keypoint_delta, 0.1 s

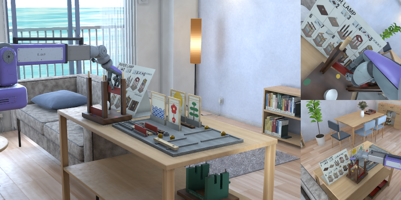R -203 446 2450, -4 100 -3, 79 5 61, 2, tips 15 38 122, 24 55 121, 7 55 123, -8 29 65, -17 31 58. Base. Camera 1399, 0 21 98, 100 1 0

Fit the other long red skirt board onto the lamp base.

R500542499503499504496499498t501508497i499497499m500496498r499500499l501500501 B500500500
